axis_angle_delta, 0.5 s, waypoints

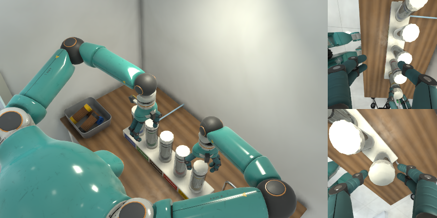R 410 -217 206, 0 0 -100, 62 -79 -1, 66, tips 0 -42 146, 12 41 146, -12 41 147. L 366 9 291, 1 1 -100, 98 -19 1, 70, tips 0 44 146, 12 -43 147, -12 -43 146. Base. Camera -143 -412 1128, 56 38 -73, 60 -80 4

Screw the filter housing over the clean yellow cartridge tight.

right position: 0.0 0.0 0.0; rotation: 0.00 -0.01 1.00 66.6; gripper: 6.7; thumb: 0.0 0.0 0.0; index: 0.0 0.1 0.0; middle: 0.0 0.1 0.0
left position: 0.0 -0.1 0.0; rotation: -0.18 -0.08 -0.98 0.3; gripper: 7.0; thumb: 0.0 0.0 0.0; index: 0.0 0.0 0.0; middle: 0.0 0.0 0.0
base: 0.0 0.0 0.0
